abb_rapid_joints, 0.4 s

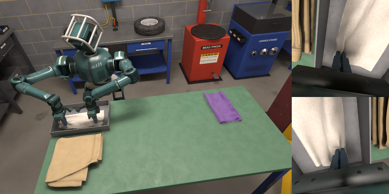R joints 103 47 -104 111 -86 81 -30, 438 -186 867, 6 1 -100, 100 5 6, 3. L joints 107 17 -108 100 -81 74 -8, 441 23 867, 10 0 -100, -99 -5 -10, 4. Torso joints 287. Base. Camera 1258 351 1823, -73 2 -69, 8 100 -5
T_ROB_R: MoveAbsJ [103.0,47.3,-103.6,111.3,-86.1,80.9,-30.1], vmax, fine, tool0;
T_ROB_R: g_MoveTo 2.7;
T_ROB_L: MoveAbsJ [107.2,17.3,-107.9,99.5,-81.0,74.4,-8.1], vmax, fine, tool0;
T_ROB_L: g_MoveTo 4.1;
Set_torso [287.3];
Set_base [0.0,0.0,0.0];

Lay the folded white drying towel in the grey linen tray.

T_ROB_R: MoveAbsJ [102.4,46.8,-103.8,110.3,-86.5,80.5,-30.0], vmax, fine, tool0;
T_ROB_R: g_MoveTo 1.5;
T_ROB_L: MoveAbsJ [106.6,17.1,-108.4,99.0,-81.6,73.8,-8.3], vmax, fine, tool0;
T_ROB_L: g_MoveTo 1.9;
Set_base [0.0,0.2,0.0];
